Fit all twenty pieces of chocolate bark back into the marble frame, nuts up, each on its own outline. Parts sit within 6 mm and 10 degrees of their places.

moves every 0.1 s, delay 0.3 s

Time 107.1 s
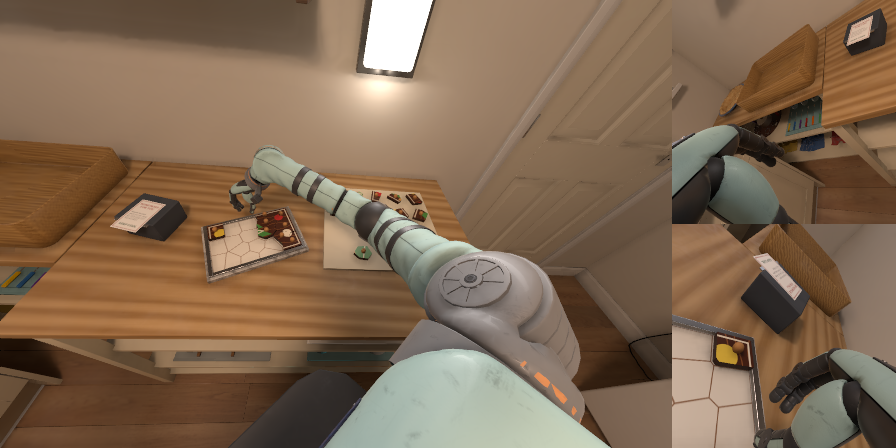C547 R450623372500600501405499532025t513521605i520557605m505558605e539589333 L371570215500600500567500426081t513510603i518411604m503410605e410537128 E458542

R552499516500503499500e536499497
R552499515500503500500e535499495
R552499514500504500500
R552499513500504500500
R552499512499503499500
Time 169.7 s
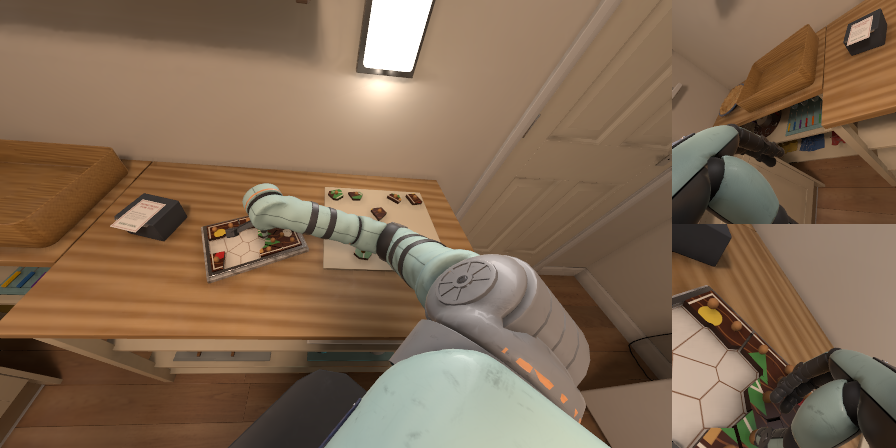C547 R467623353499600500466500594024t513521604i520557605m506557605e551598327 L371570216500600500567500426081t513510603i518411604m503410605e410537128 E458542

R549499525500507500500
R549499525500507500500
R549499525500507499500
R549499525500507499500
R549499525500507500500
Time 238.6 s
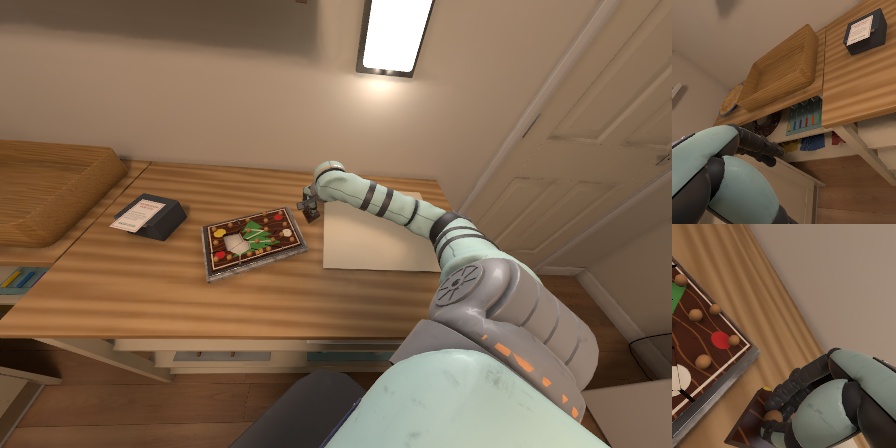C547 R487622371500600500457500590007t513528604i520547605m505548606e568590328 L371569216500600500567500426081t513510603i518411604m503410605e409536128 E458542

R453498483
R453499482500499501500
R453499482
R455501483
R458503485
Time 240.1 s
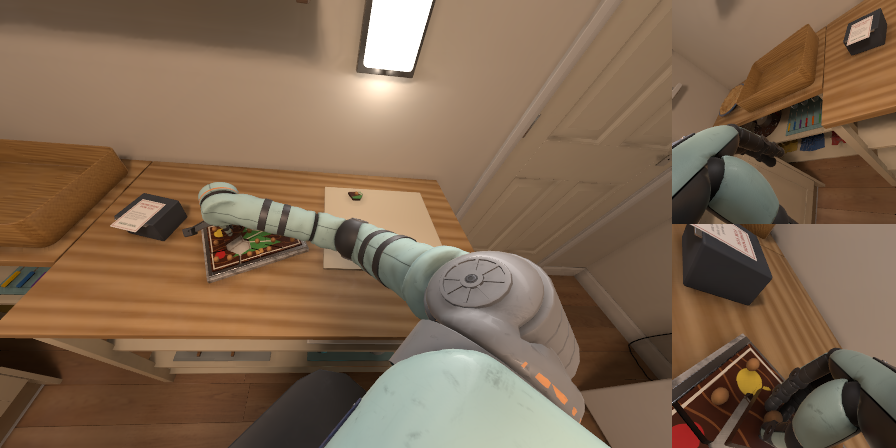C547 R436628353500600500454500589008t512528604i520547605m505548605e521595325 L371569216500600500567500426081t513510603i518411604m503410605e410537128 E458542

hold
R502499501t500507498m500495498
R503499501
Rt500508498
hold
R501498500
R501499500m500494497
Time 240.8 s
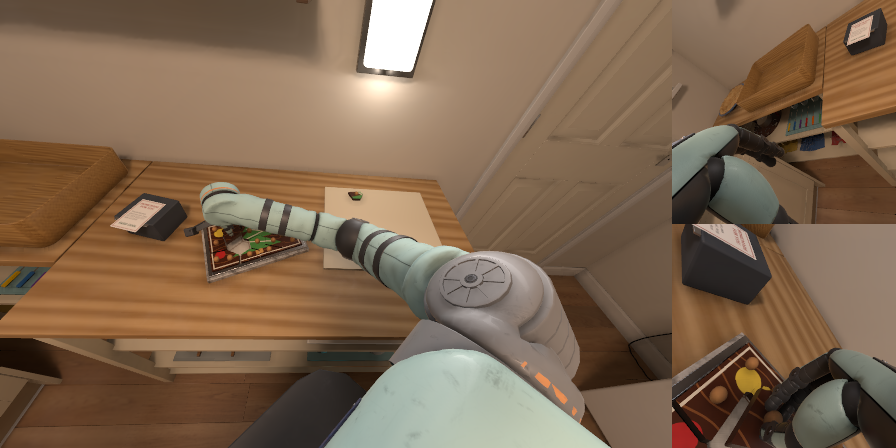C547 R436628353500600500454500589008t512528604i520547605m505549605e521595325 L371569216500600500567500426081t513510603i518411604m503410605e410537128 E458542

R500502500500501500500t501508497i499497499
R499506500t501509497
R500508500500501500500
R501508499
R501508499
R501507500
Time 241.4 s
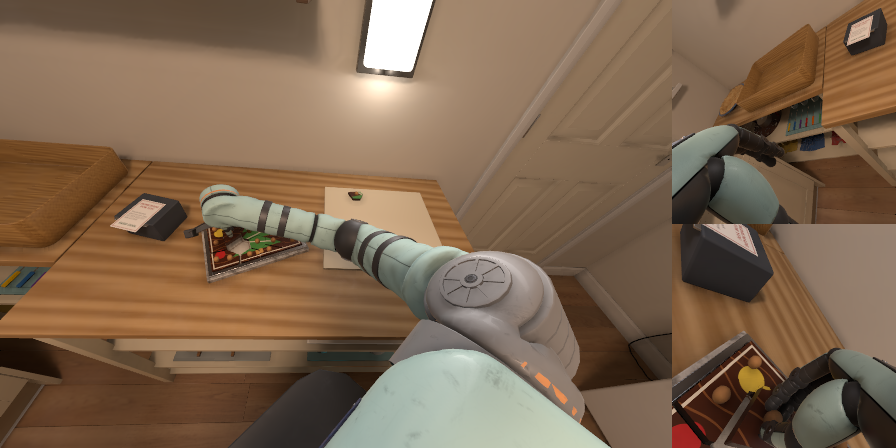C547 R436631353500600500455501589007t513528604i520547605m505548605e520596324 L371569216500600500567500426081t513510603i518411604m503410605e410537128 E458542

R501505500
R501503500
R500502501
R499501502
hold
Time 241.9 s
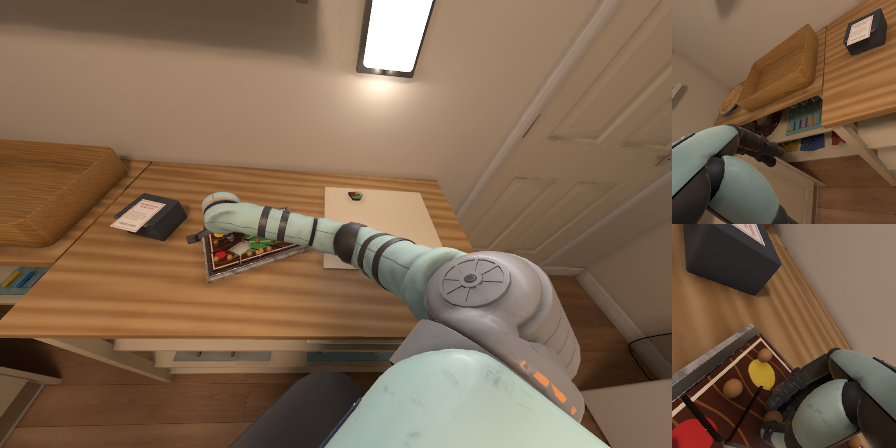C547 R435635353500600500455500589007t513528604i520547605m506548605e520597323 L371569216500600500567500426081t513510603i518411604m503410605e410537128 E458542

hold
Rt500508498i500498500m500496498
Rt500503500i500499500m500498500
Rt500499500i500501500m500501500
R501498500t500499500i500502500
Rt500498500i500503500m500502500
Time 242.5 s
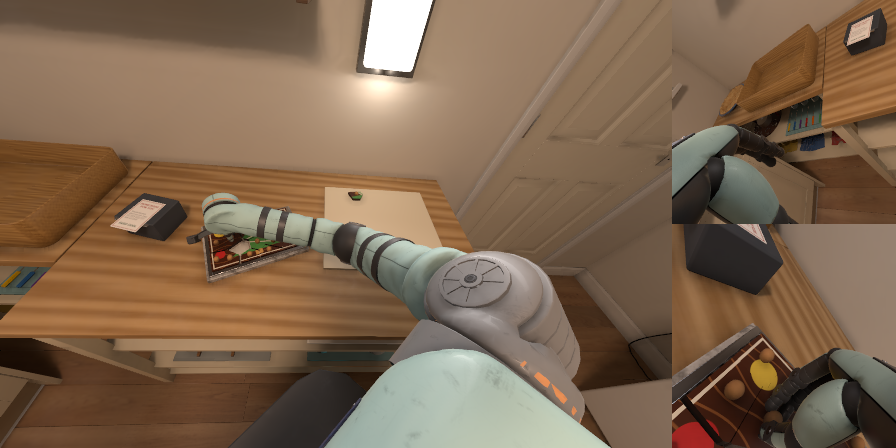C547 R435635354500600500455500589008t512527604i520547605m506548605e520597323 L371569216500600500567500426081t513510603i518411604m503410605e410537129 E458542

Rt500498500i500503500m500503500
Rt500495500i500507500m500508500
Rt500495500i500507500
Rt500497500i500506500
Ri500504500
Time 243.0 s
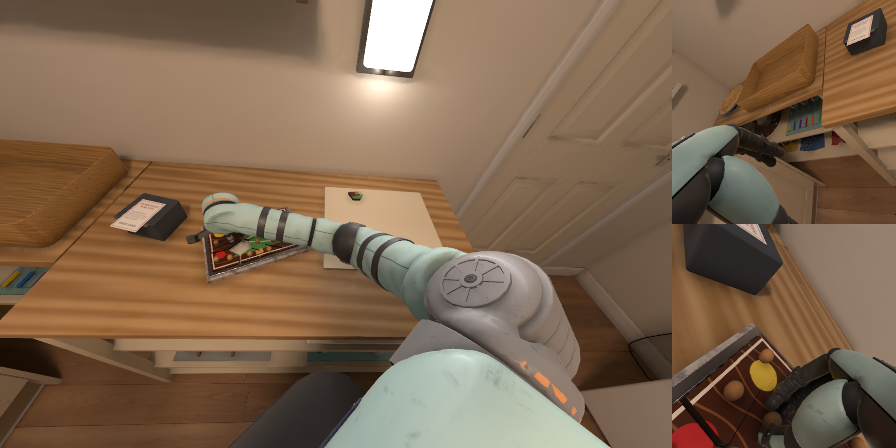C547 R435635354500600500455500589015t512523605i520551605m506552605e520597323 L371569216500600500567500426081t513510603i518411604m503410605e410537128 E458542

R501498500
R501494500
R502488500
R503481501
R506477503
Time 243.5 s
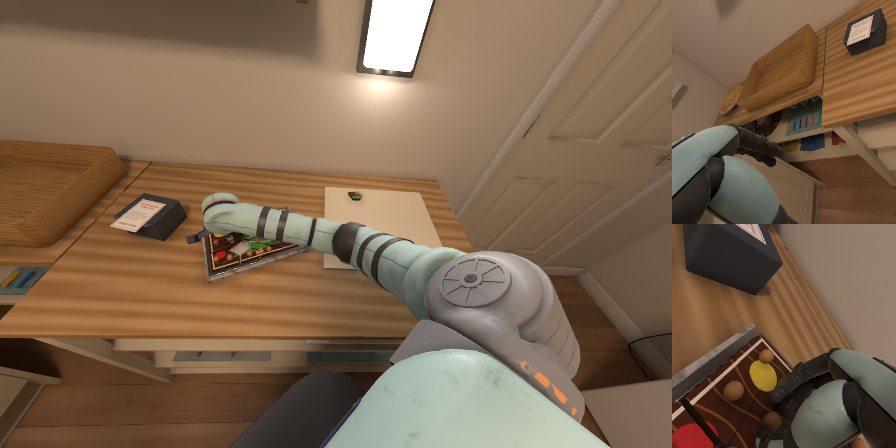C547 R435635354500600500455500589025t512520605i520558605m506557605e520597323 L371569216500600500567500426081t513510603i518411604m503410605e410537128 E458542

R514478508501501500500
R523481514501502500500e517494511
R533486520500502500500
R540492524499503500500
R543496526499503500500
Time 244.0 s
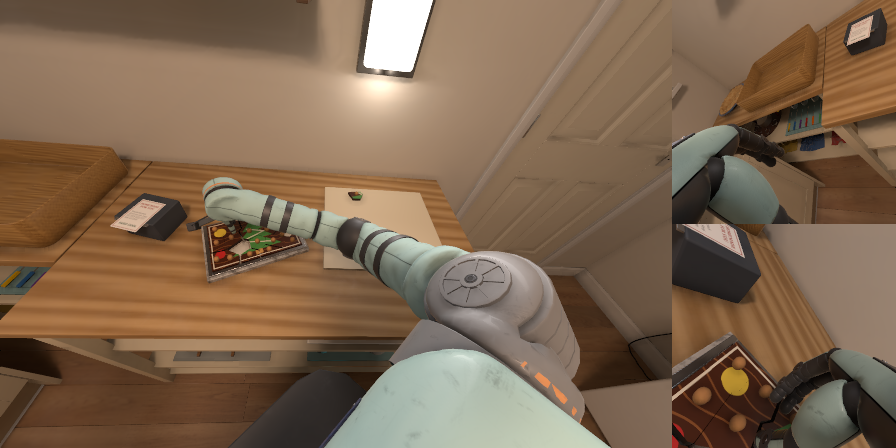C547 R440624358500600501457499590025t512520605i520558605m506557605e524594327 L371570216500600500567500426081t513510603i518411604m503410605e410537128 E458542

R545498527500503499500
R546499528500504499500
R546499528500504500500
R546499528500503500500
R545499528500503500500
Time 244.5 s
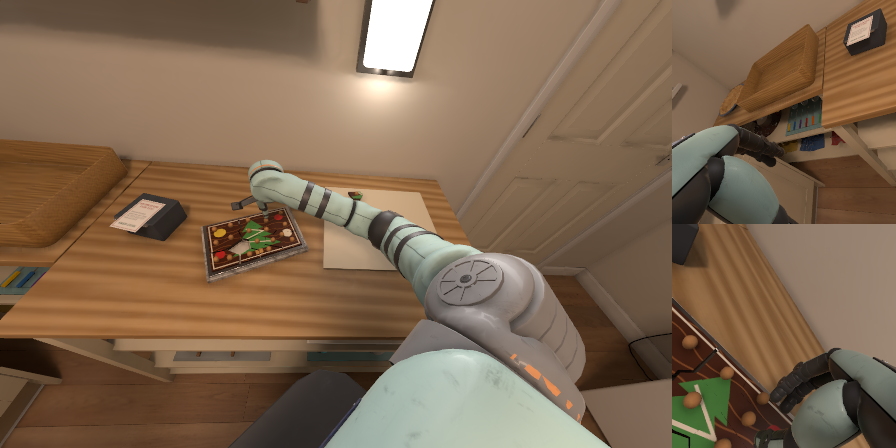C547 R463622372500600500462500592025t512520605i520558605m506557605e543593331 L371569215500600500567500426081t513510603i518411604m503410605e410537128 E458542

R545499528500503500500e532488502
R546499528500503500500
R546499528500503500500
R546498528500504499500
R545498528500504499500
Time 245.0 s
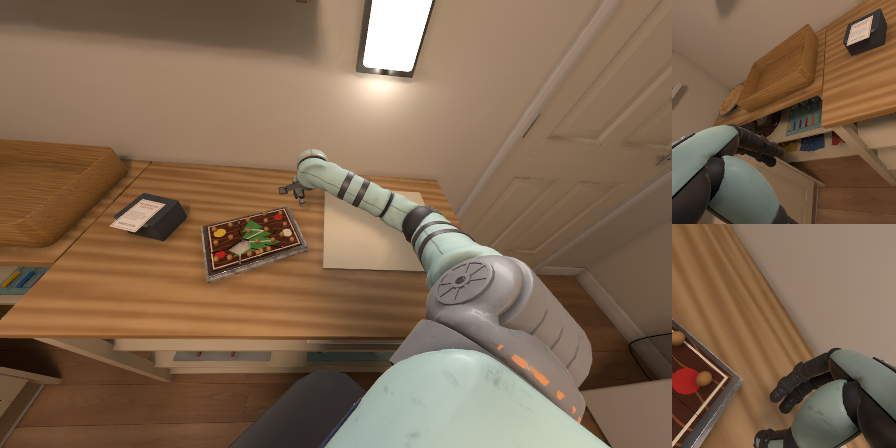C547 R488622388500600500467500594025t512520605i520558605m506557605e562588332 L371569215500600500567500425081t513510603i518411604m503410605e410537128 E458542

R545498528501503500500
R545500527501503500500
R545501527501504500500
R542503526500503500500
R538506523500503500500
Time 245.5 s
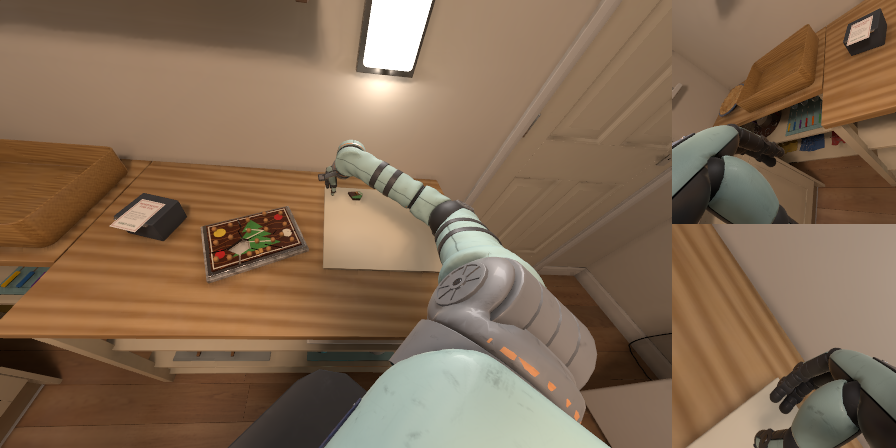C547 R513622403500600500473500596025t512520605i520558605m506557605e574582330 L371569216500600500567500425081t513510603i518411604m503410605e409537128 E458542

R531509518
R523511513501502499500
R514510508
R507508504
R503504501
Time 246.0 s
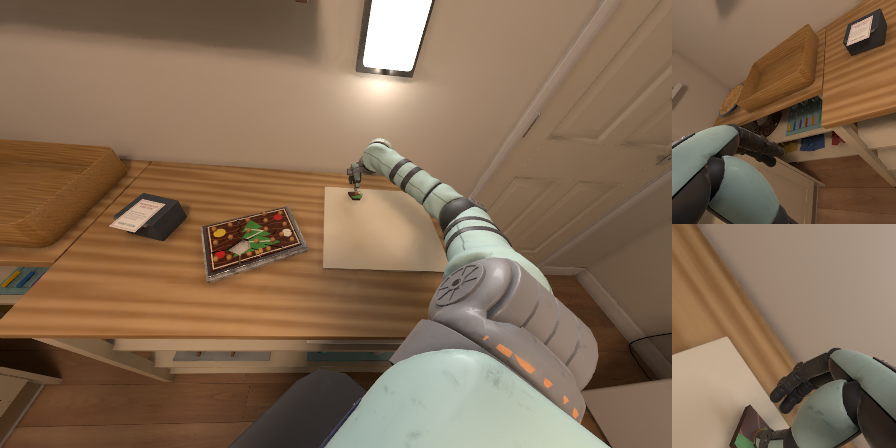C547 R532627415500600500478500598025t512520605i520558605m506557605e576580330 L371569216500600500567500426081t513510603i518411604m503410605e409536128 E458542

hold
hold
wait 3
R499498498
hold
hold
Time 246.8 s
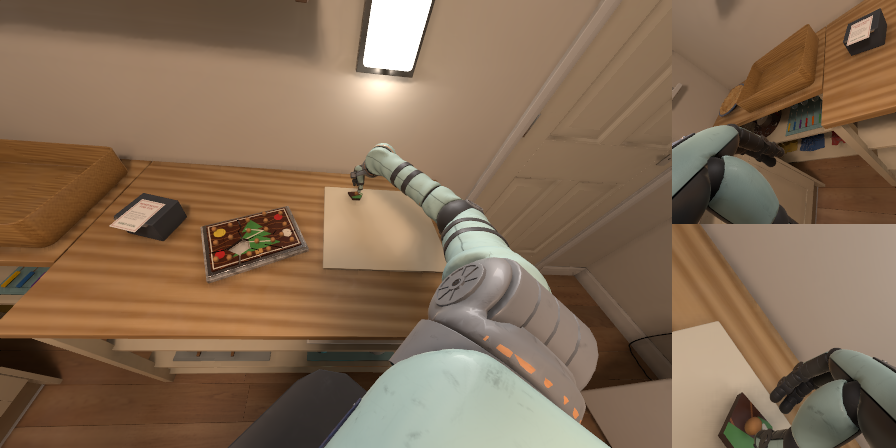C547 R533630416500600500478500598025t512520605i520558605m506557605e575581330 L371569216500600500567500426081t513510603i518411604m503410605e409536128 E458542

hold
R500504499
R500510498
R500511498
R501509499
R501507499
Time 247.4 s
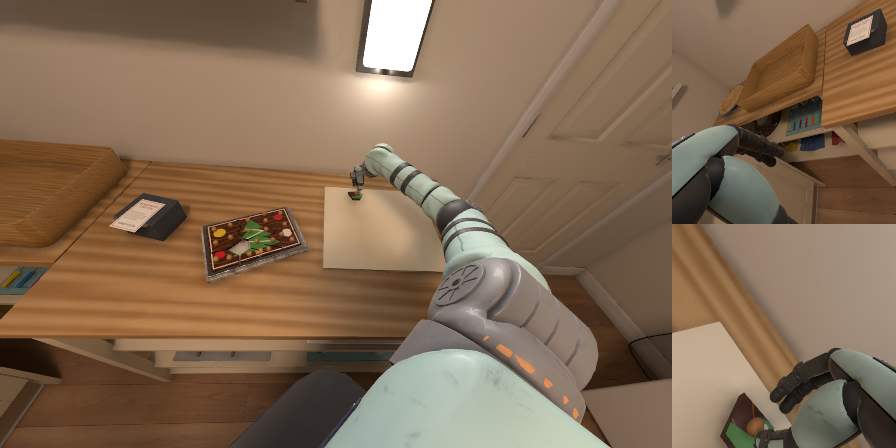C547 R533631416500600500478500598025t512520605i520558605m506557605e575582329 L371569216500600500567500426081t513510603i518411604m503410605e409536128 E458542

R500504499
hold
hold
hold
Rt500506500i500496500m500495500
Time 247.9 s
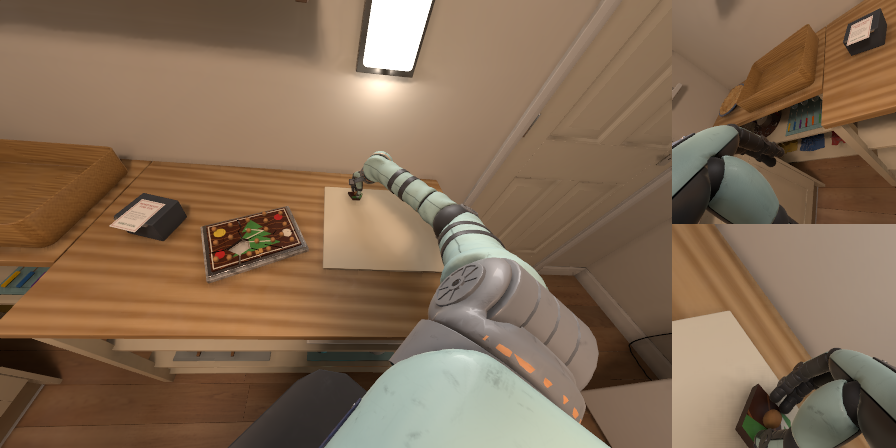C547 R533636416500600500478500598025t512520605i520558605m506557605e574584329 L371569216500600500567500426081t513510603i518411604m503410605e409536128 E458542

R501499499
Rt500506500i500496500m500495500
Rt500505500i500496500m500495500
Rt500505500i500496500m500495500
Rt500505500i500496500m500499500
Rt500501499i500496500
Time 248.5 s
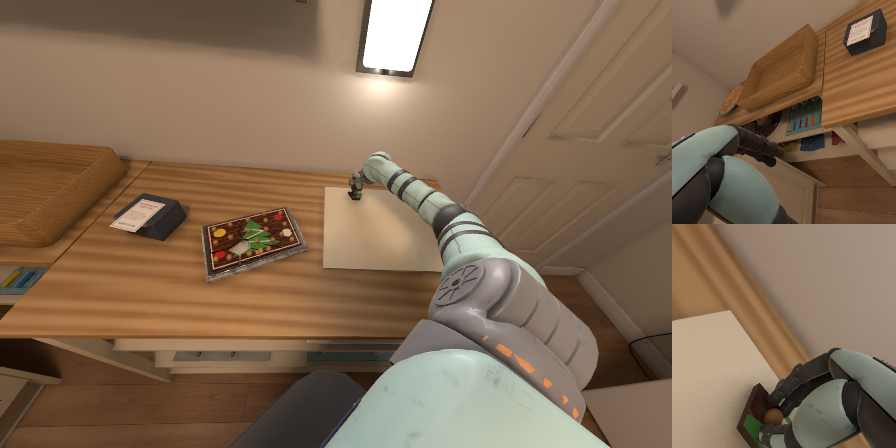C547 R533636416500600500478500598014t512526605i520553605m506552605e574584329 L371569216500600500567500426081t513510603i518411604m503410605e409536128 E458542

Rt500504499i500500499m500497499
Rt501508497i500499499m499494498
hold
R500496499
R500490499i499498500
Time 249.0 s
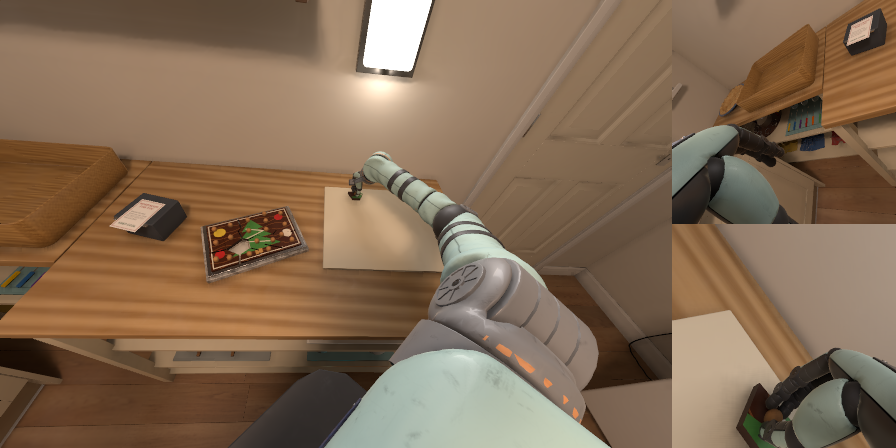C547 R533636416500600500478500598009t513529605i520550605m506551606e574584329 L371569216500600500567500426081t513510603i518411604m503410605e409536128 E458542

R500483499
R498476497t499506498
R492474493500498501500
R484477487500496501500
R477482481500494500500
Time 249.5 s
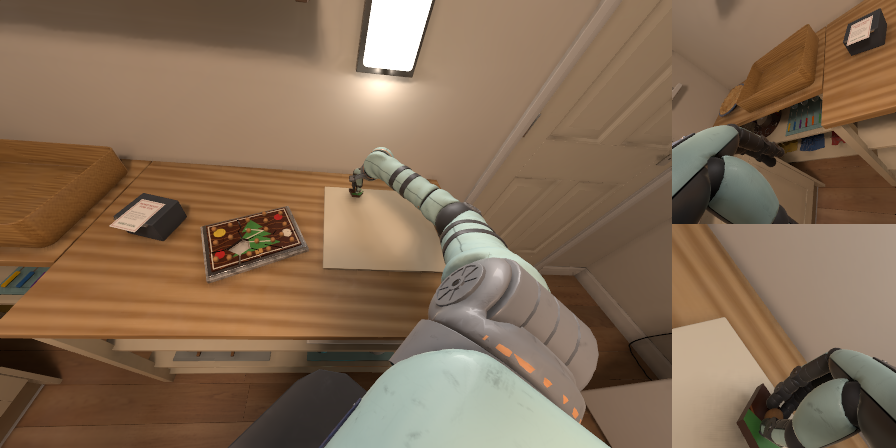C547 R532630415501600500478500598008t513530604i519550605m505550606e576582329 L371569215500600500567500426081t513510603i518411604m503410605e409536128 E458542

R469488475500492500500t499508498i500497499m500494498
R464493471499491500500t499509497m500494497
R461497469499490500500m500493497
R459499468500490501500
R459498468500490501500
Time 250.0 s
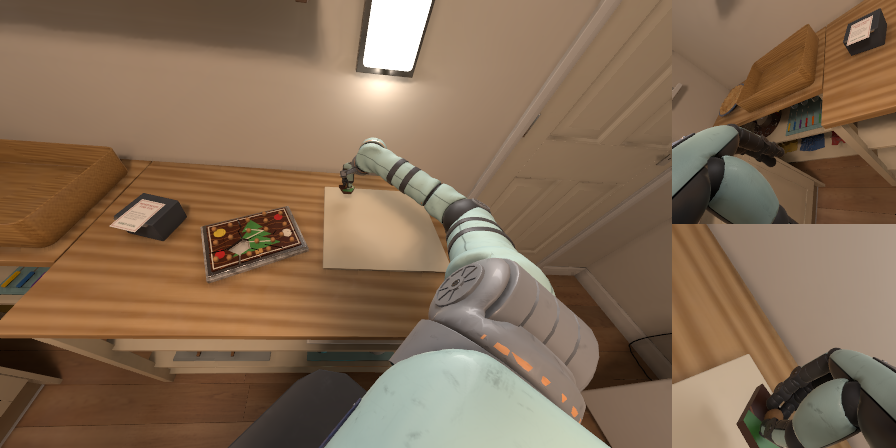C547 R518622404500600500467500594007t513530604i520549605m505550606e578580329 L371569216500600500567500426081t513510603i518411604m503410605e409536128 E458542

R460498468499489500500
R460498468499490500500
R460499468499490501500
R460499468500490501500
R460499468500490500500
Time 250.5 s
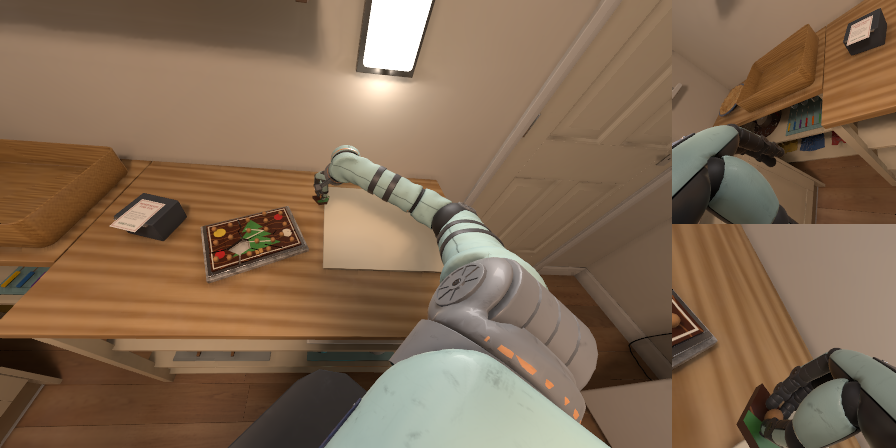C547 R496622387501600500449500586007t513530604i520549605m505550606e572584330 L371569216500600500567500426081t513510603i518411604m503410605e409536128 E458542

R460498468500490500500
R460498468499490501500
R460498469499490501500
R460498469500489500500
R461499468500489500500
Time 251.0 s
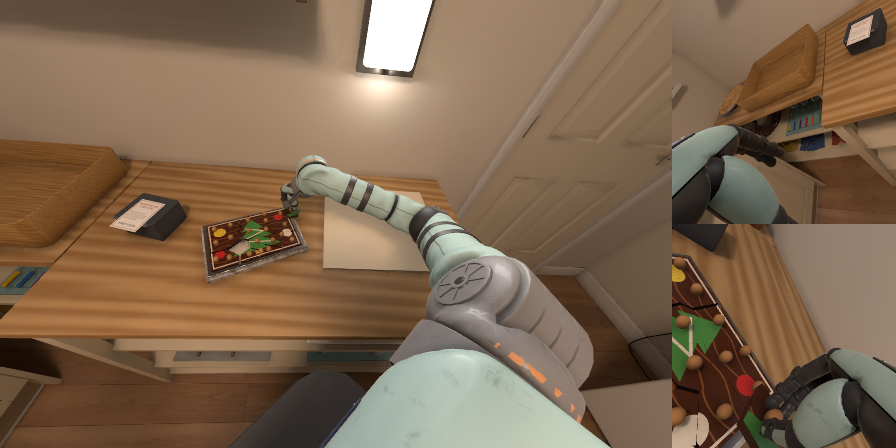C547 R473622370500600500434500575007t513530604i520549605m505550606e559589331 L371569216500600500567500426081t513510603i518411604m503410605e409536128 E458542

R462501469500490501500
R465503472500491501500
R470505476500493500500
R477506481500494500500
R485507487500496501500t498509497i499497498m500494497
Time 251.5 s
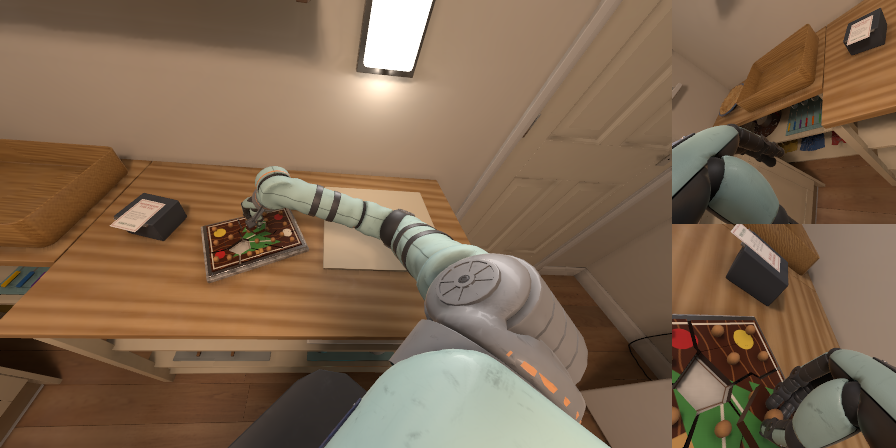C547 R451623353500600500421500561007t513530604i520549605m505550606e543593331 L371569215500600500567500426081t513510603i518411604m503410605e410537128 E458542

R493507493500498501500
R498504497
Rt498505499i500499500m500495498
hold
hold
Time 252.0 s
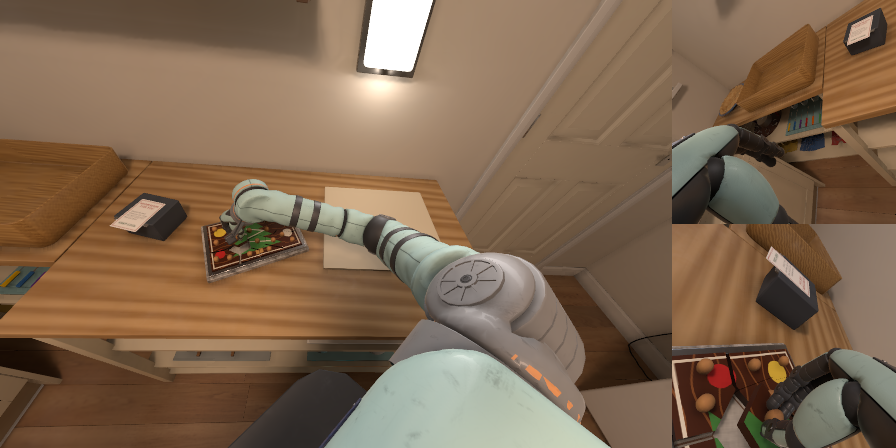C547 R443627347500600500417500556007t512530604i519549604m505550605e536596329 L371569215500600500567500426081t513510603i518411604m503410605e410537128 E458542

Rt500507498
hold
R503499500
hold
hold
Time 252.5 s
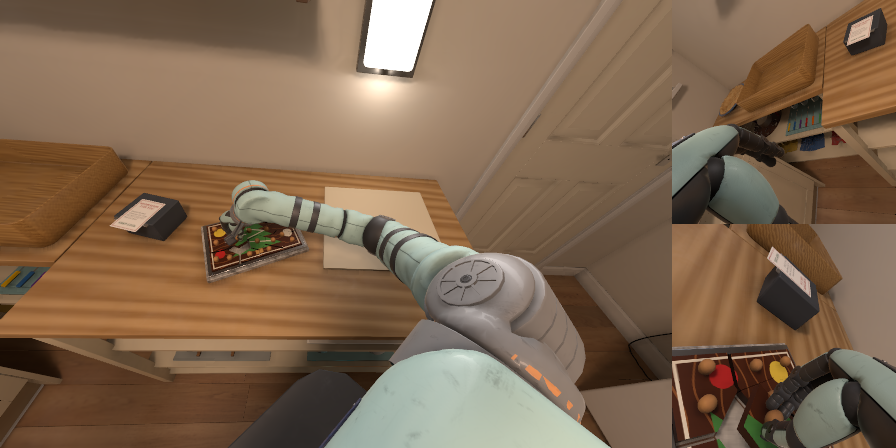C547 R443627347500600500417500556008t511529605i520549604m505550606e536596329 L371569215500600500567500426081t513510603i518411604m503410605e410537128 E458542

Rt500507498
Rm500494498
Rt501508497i500498499
R501502499500499500500
R501506498m499494497
R501508498
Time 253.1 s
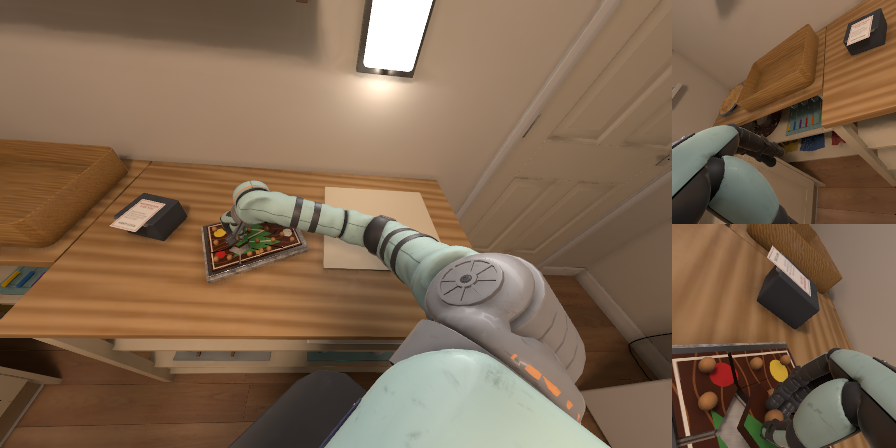C547 R444628347500600500417500556008t512529604i520549604m506551606e537596329 L371569215500600500567500426081t513510603i518411604m503410605e410537128 E458542

R501508499
R501508499
R501507500
R501505500
R501503500
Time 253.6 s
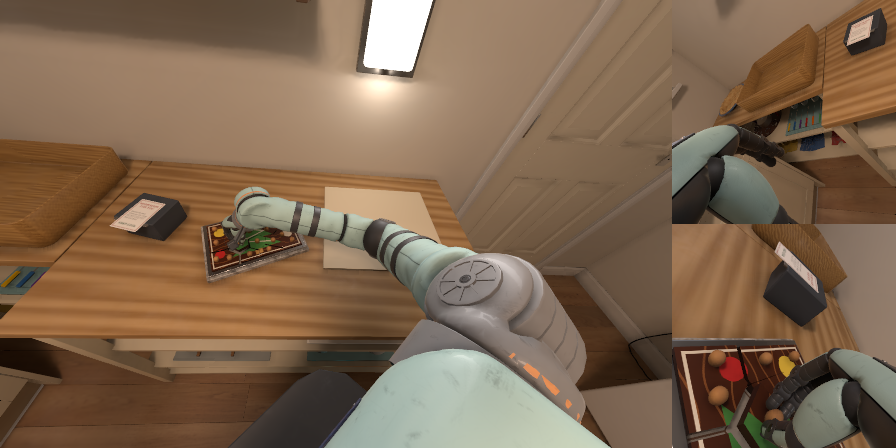C547 R444632346500600500416500555007t512529604i520549604m505550605e537598327 L371569215500600500567500426081t513510603i518411604m503410605e410537128 E458542

R501502500t500509498m500494498
R501501500m500494497
Ri499498499
Rt500509497i499497499m500493497
hold
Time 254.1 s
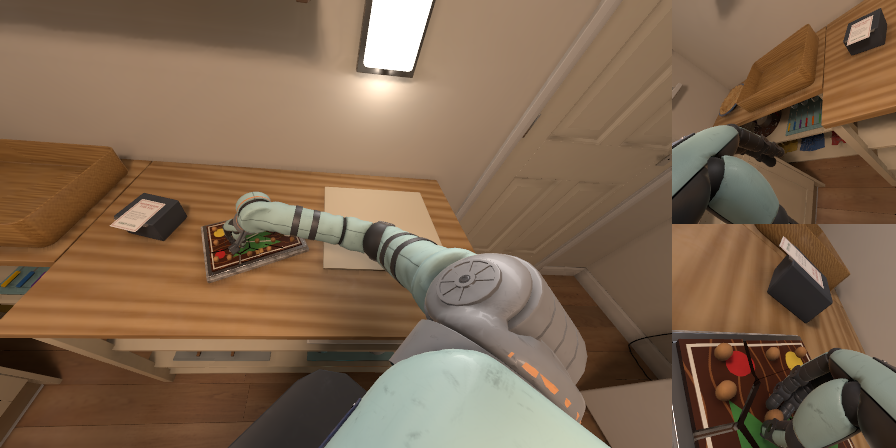C547 R443635347500600500416500555007t512530604i520549604m505550606e537598327 L371569215500600500567500426081t513510603i518411604m503410605e410537128 E458542

hold
Rt500505499i500499500m500497499
Rt500500501i500501500m499500500
Rt500499500m500501500
Rt500499500i500502500m500502500
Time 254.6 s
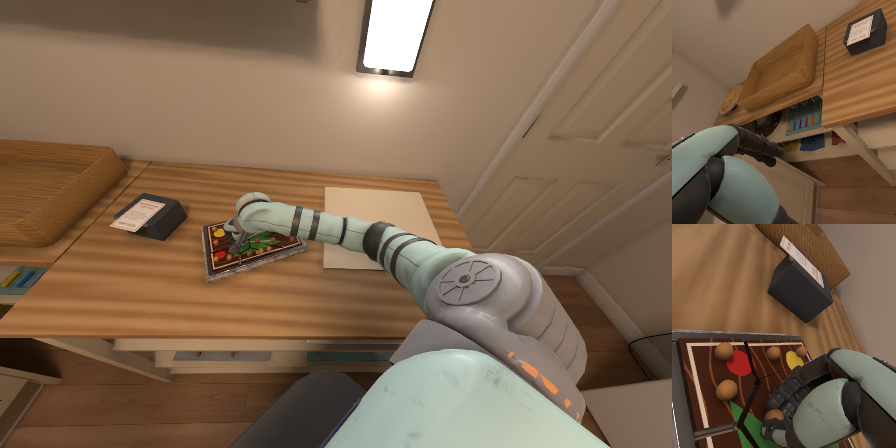C547 R443635347500600500416500555007t512530604i520549604m505550605e537598326 L371569215500600500567500426081t513510603i518411604m503410605e410537128 E458542

Rt500498499i500502500m500502499
Rt500497500i500503500m500503500
Rt500493500i500507501m500505500
hold
Ri500504501
Rt501498500
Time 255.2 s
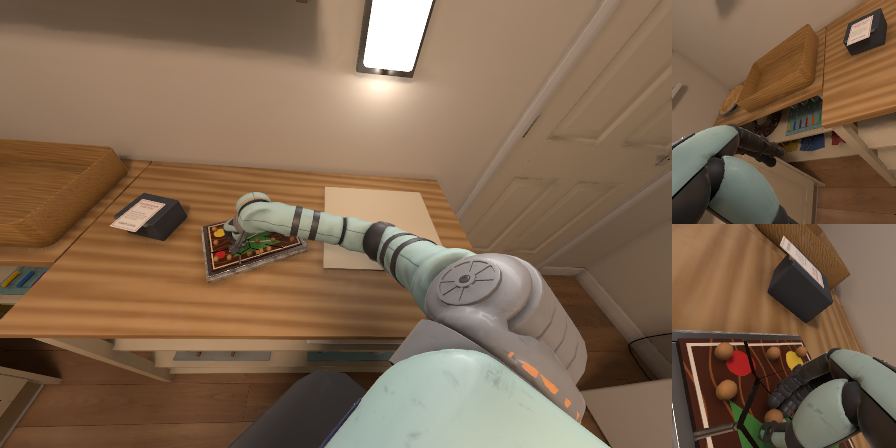C547 R443635347500600500416500555014t512526605i520552604m505554605e537598326 L371569215500600500567500426081t513510603i518411604m503410605e410537128 E458542

hold
hold
R502496499i500501500
R502491499
R501483500
R501473500500499500500
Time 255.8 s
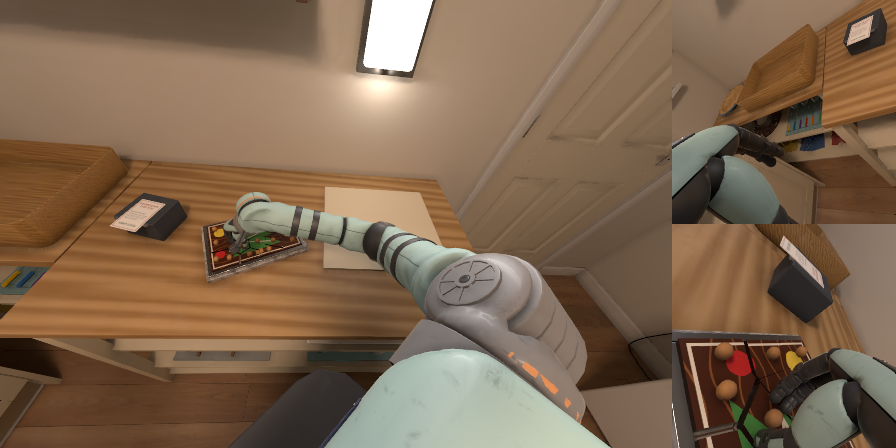C547 R444635346500600500417500555024t513521605i520557605m505558606e537598327 L371569215500600500567500426081t513510603i518411604m503410605e410537128 E458542

R503464498499497500500
R506456496499495500500
R508451495500493500500
R510450493500490500500
R512451492500488500500
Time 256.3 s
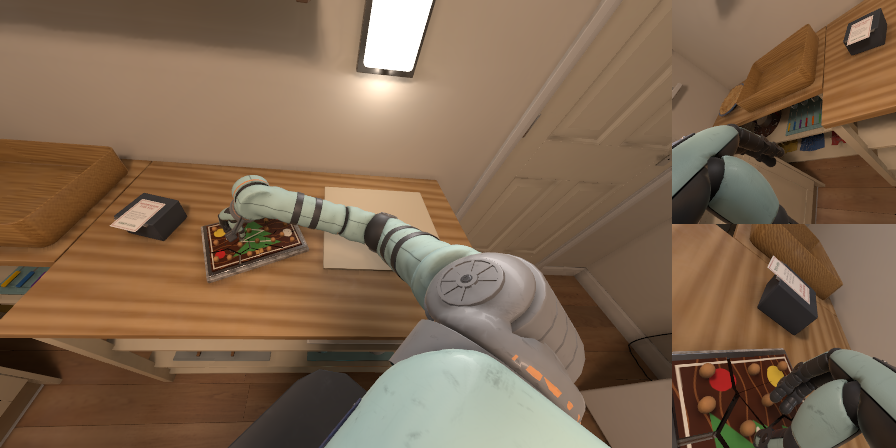C547 R445619346500600500414500552024t513521605i520558605m505558606e537592331 L371569215500600500567500426081t513510603i518411604m503410605e410537128 E458542

R513455491499488500500
R511462491499489500500
R509470493500491500500
R506481496500494499500
R504492499499497499500
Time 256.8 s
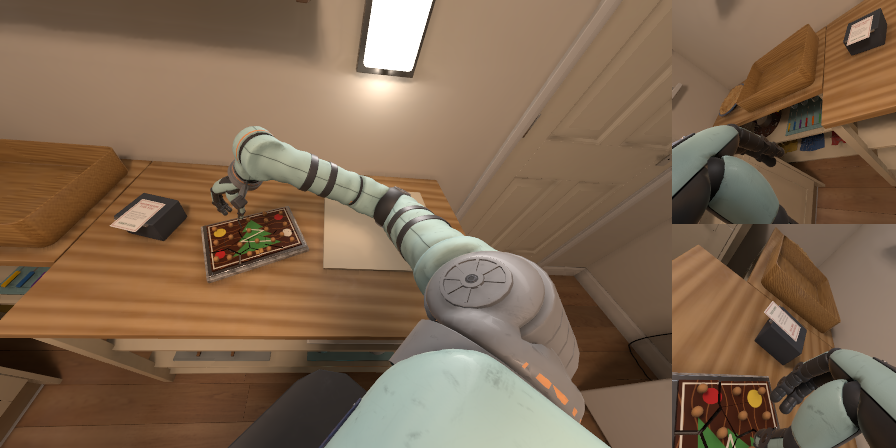C547 R450595341499600500406499533024t513521605i520558605m505558606e540579338 L371569215500600500567500426081t513510603i518411604m503410605e410537128 E458542

hold
hold
hold
R501498499
hold
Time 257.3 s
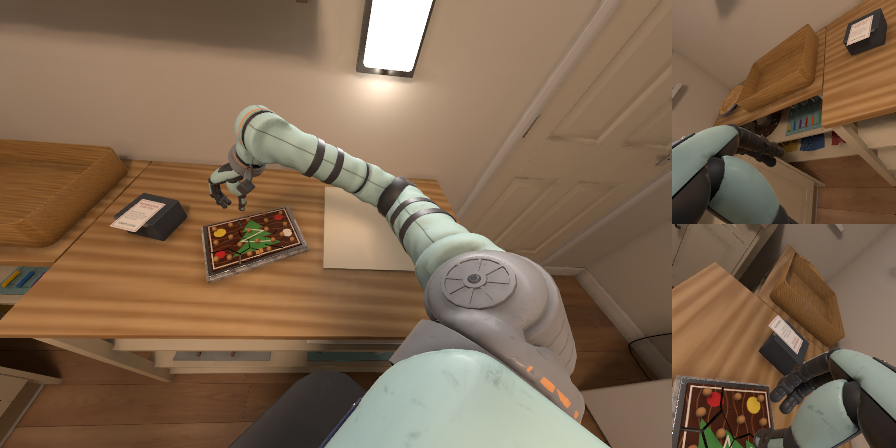C547 R452590340500600500404500528024t513521605i520558605m505558606e541576339 L371569215500600500567500426081t513510603i518411604m503410605e410537128 E458542

hold
hold
hold
hold
hold
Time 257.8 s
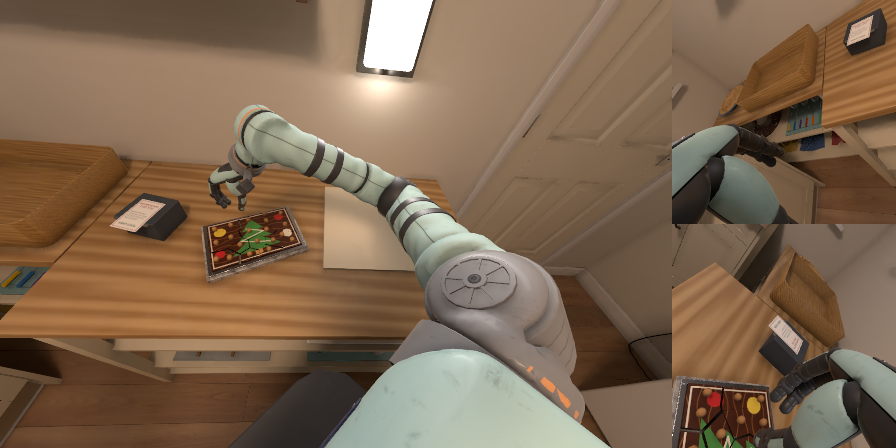C547 R452590340500600500404500528024t513521605i520558605m505558606e541576339 L371569215500600500567500426081t513510603i518411604m503410605e410537128 E458542

hold
hold
hold
hold
hold
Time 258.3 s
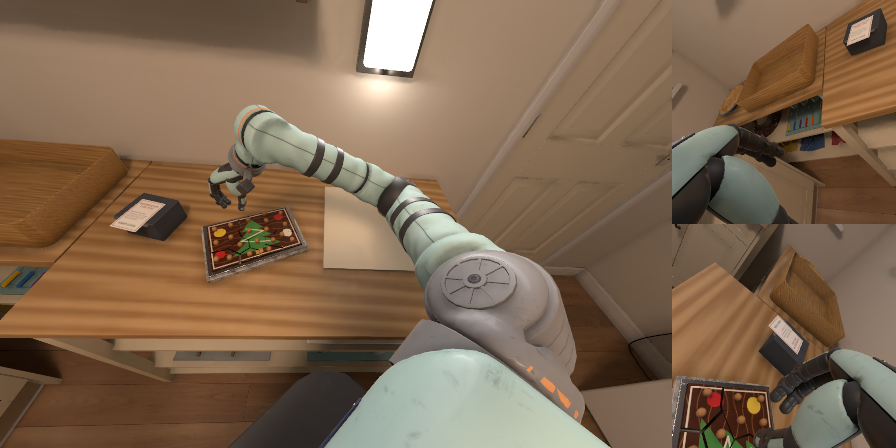C547 R452590340500600500404500528024t513521605i520558605m505558606e541576339 L371569215500600500567500426081t513510603i518411604m503410605e410537128 E458542

done
